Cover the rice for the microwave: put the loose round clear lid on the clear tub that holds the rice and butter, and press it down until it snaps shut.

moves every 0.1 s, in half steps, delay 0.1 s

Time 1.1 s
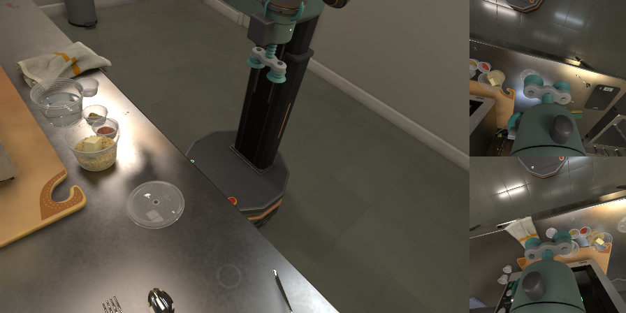C546 R446575462500600500567500425040e448498531 L526573371500600500567500426040e540491441

hold
L492506497
L479516492
L462530485
L445546478
L432560473
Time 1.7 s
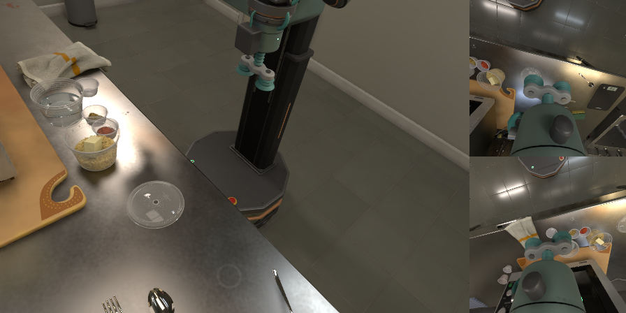C546 R446575462500600500567500425040e448498531 L520577368500600500567500425040e538494438

L426568470
L426574470
L428578471
L432580473
L433584476
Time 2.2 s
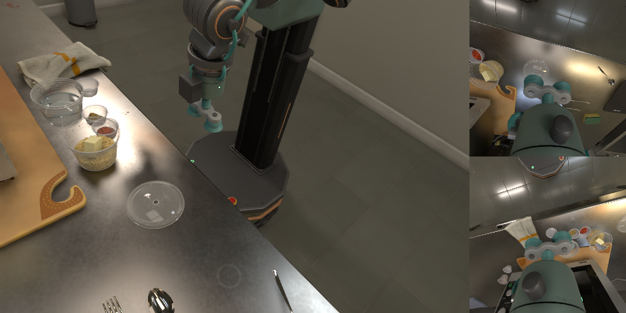C546 R446575462500600500567500425040e448498531 L500597361501600501567500425040e530508426

L439590477
L445592478
L453596479
L460600485
L472594489
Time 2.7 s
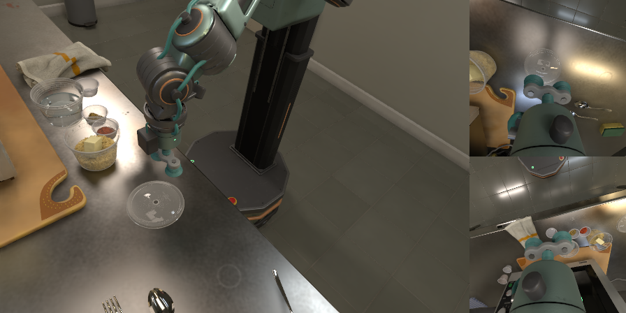C546 R445575462500600500567500425040e448498531 L485622355501600501567500425040e523530414

L481584493
L491566496
L496548499
L498530500
L500514500
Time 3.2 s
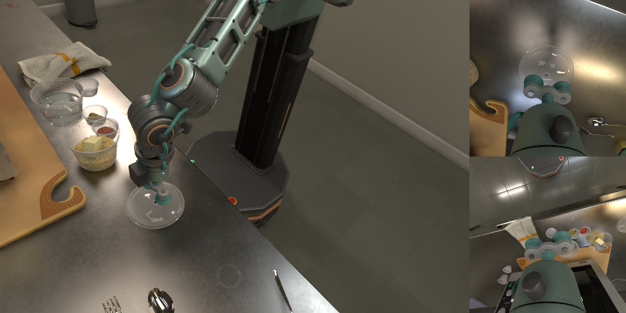C546 R446575462500600500567500425040e448498531 L481640353500600501567500425040e521548409

hold
hold
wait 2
L498514502500500500460
L495528503
L498534502
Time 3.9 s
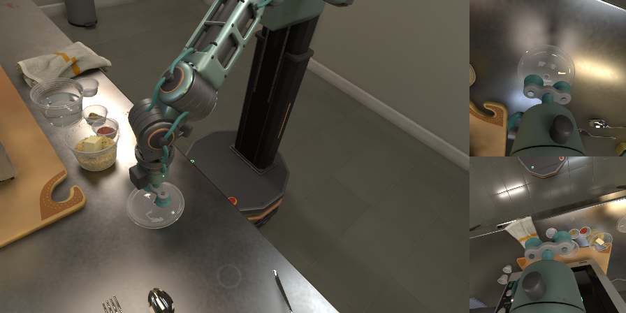C546 R446575462500600500567500425040e448498531 L481643354500600500567500425040e521551409

L498532500
L498526500
L502518500
L500508500
hold
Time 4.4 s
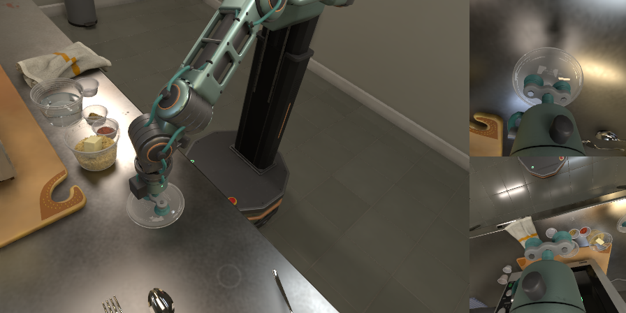C546 R446575462500600500567500425040e448498531 L481650354500600501567500425000e521556408

hold
hold
L500486500
L500466500
L500440502
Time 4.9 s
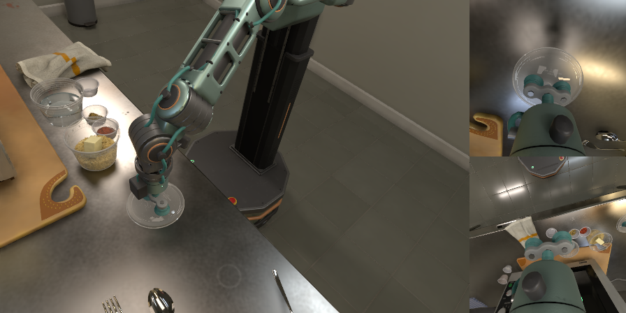C546 R446575462500600500567500425040e448498531 L481649354500600500567500425000e521555408

L497424506
L483412513
L467414525
L446432541
L430452552
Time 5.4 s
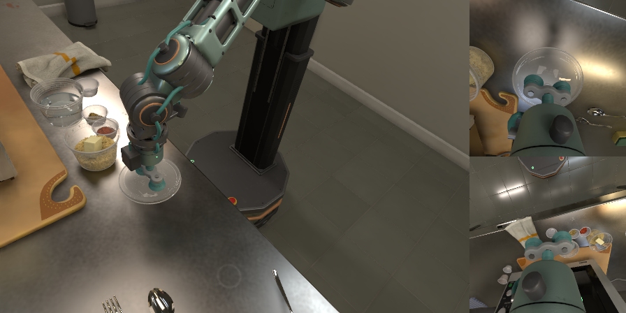C546 R446575462500600500567500425040e448498531 L477629356500600500567500425000e520541413

L422474559
L418490562
L418500562
L420504559
L432508553
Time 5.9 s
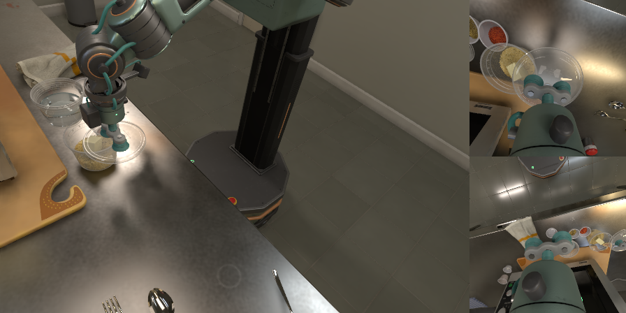C546 R446575462500600500567500425040e448498531 L456622372500600500567500425000e513540421

L444512543
L460518531
L476520518
L488514508
hold
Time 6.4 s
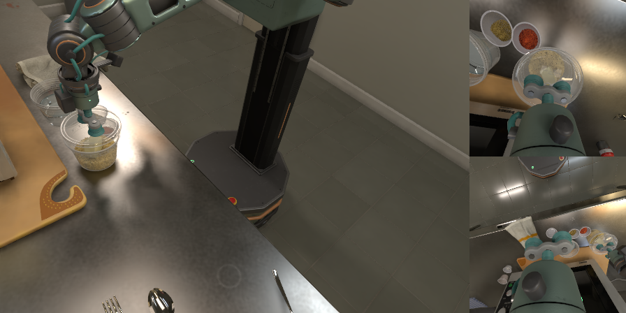C546 R445575462500600500567500425040e448498531 L443626383500600500567500425000e507549425

L500502500
L500500500
hold
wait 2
L502508500
L502518500
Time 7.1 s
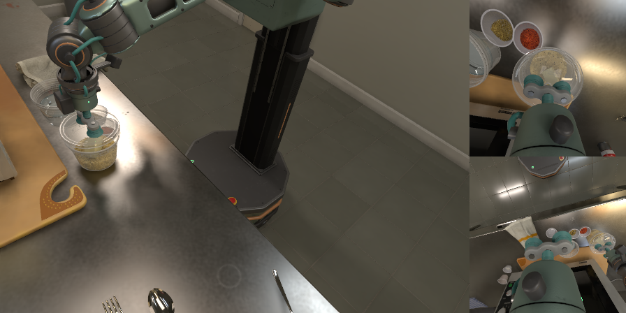C546 R446575462500600500567500425040e448498531 L442627383500600500567500425000e507550425

L502524500
L502524498
L500522498
L500522500
L500528500
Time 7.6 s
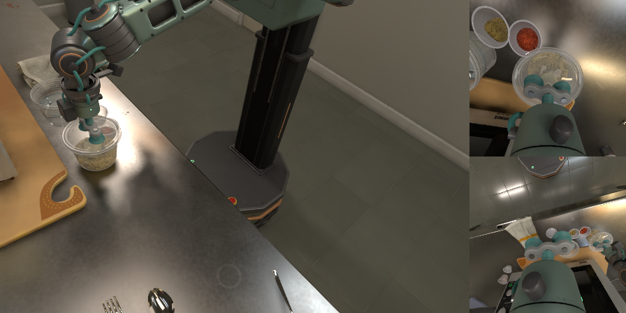C546 R446575462500600500567500425040e448498531 L442632383500600500567500425000e507553425

L500534500
L500534500
L500534500
L500536500
L500538500
hold
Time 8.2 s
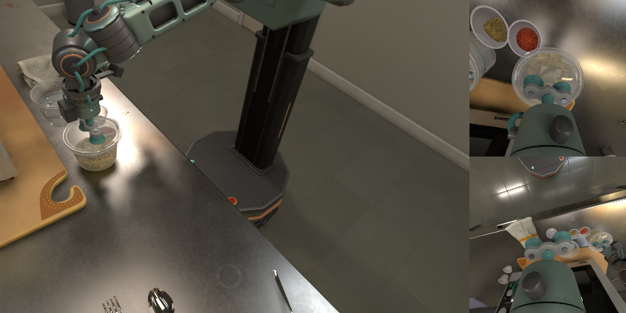C546 R446574462500600500567500425040e448498531 L442632383500600500567500425000e507555424

hold
hold
L498508498500500498530
L500508500
L500504500
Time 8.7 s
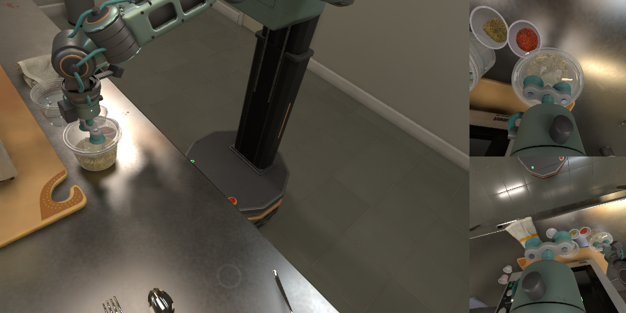C546 R446575462500600500567500425040e448498531 L442633383500600500566500425000e507555424

L502496502
L500482500
L502472502
L504458503
L505444505
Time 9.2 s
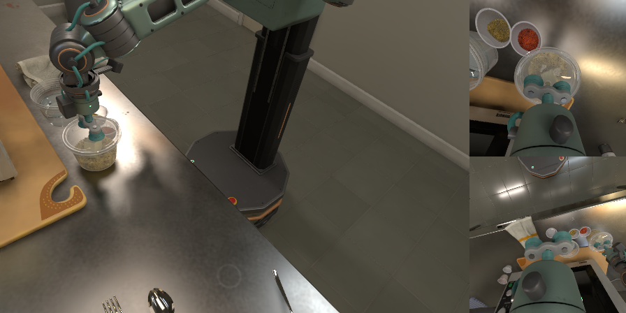C546 R446575462500600500567500425040e448498531 L442629383500600500567500425040e507551425

L513430508
L522422514
L527426517
L529438519
L523456516502500500500
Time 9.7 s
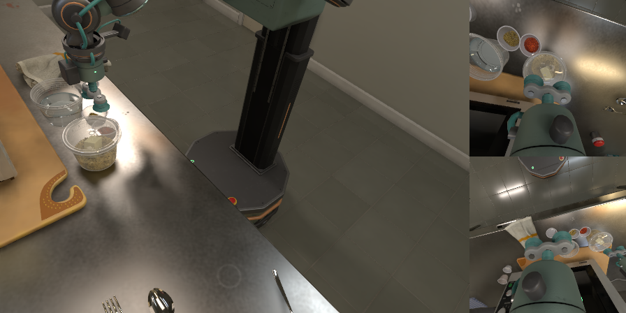C546 R446575462500600500567500425040e448498531 L447610386500600500567500425040e510533429

L516474511
L509488506
hold
hold
hold
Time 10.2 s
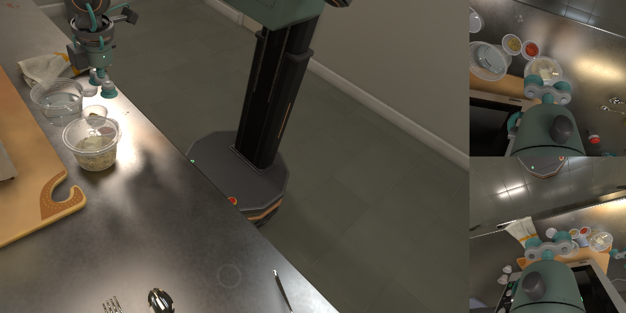C546 R446575462500600500567500425040e448498531 L451605388500600500567500425040e512524432

hold
hold
hold
hold
hold
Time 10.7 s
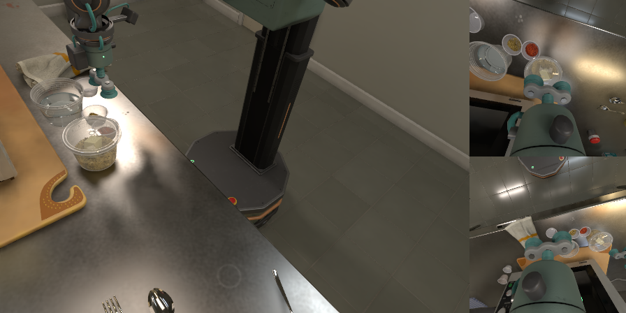C546 R446575462500600500567500425040e448498531 L451605388500600500567500425040e512524432

hold
hold
hold
hold
hold
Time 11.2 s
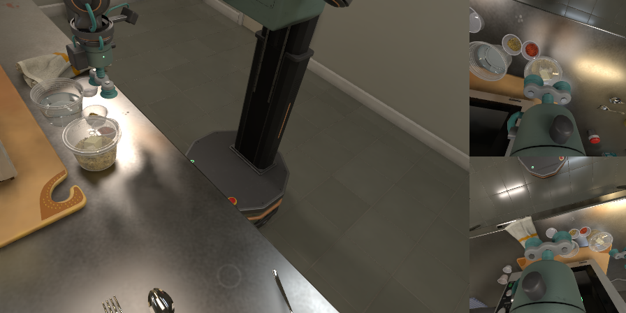C546 R446575462500600500567500425040e448498531 L451605388500600500567500425040e512524432

done
